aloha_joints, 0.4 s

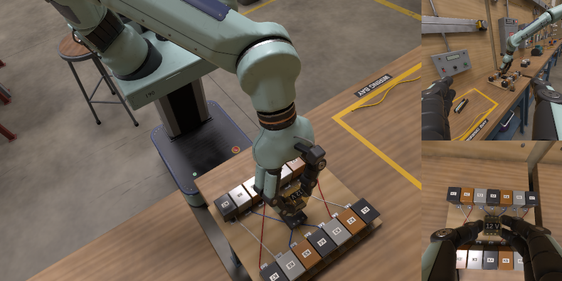R joints -11 45 13 84 141 -54 -25, 752 -64 1008, 41 -1 -91, -1 -100 1, 28, tips 0 -25 176, 15 26 178, -15 25 178. L joints 53 -3 -5 129 38 99 -87, 436 377 1204, 72 -67 -15, -69 -72 -9, 152, tips 0 92 177, 15 -91 178, -15 -91 178. Torso joints 521. Camera 881 -257 1513, -55 20 -81, 51 85 -13
[0.923, -0.048, -0.084, 2.246, 0.665, 1.724, -1.517, 1.00, 0.000, 0.092, 0.177, 0.015, -0.091, 0.178, -0.015, -0.091, 0.178, -0.190, 0.791, 0.229, 1.460, 2.468, -0.945, -0.428, 0.18, 0.000, -0.025, 0.176, 0.015, 0.026, 0.178, -0.015, 0.025, 0.178, 0.521]

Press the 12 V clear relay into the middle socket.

[0.923, -0.048, -0.084, 2.246, 0.665, 1.723, -1.517, 1.00, 0.000, 0.092, 0.177, 0.015, -0.091, 0.178, -0.015, -0.091, 0.178, -0.191, 0.794, 0.222, 1.466, 2.453, -0.935, -0.421, 0.09, 0.000, 0.010, 0.158, 0.015, -0.003, 0.166, -0.015, -0.003, 0.167, 0.521]
